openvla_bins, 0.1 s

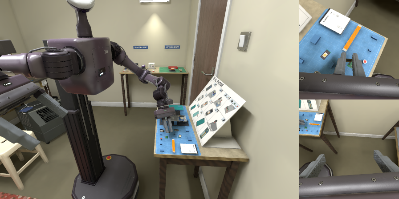R -226 57 319, 65 67 35, 8 39 -92, 110. L 106 169 782, 22 96 -18, -94 16 -31, 13. Base. Camera 535, -2 -91 -42

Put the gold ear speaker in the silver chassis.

128 128 128 128 128 128 255 133 123 134 128 116 123 28 128 128 128
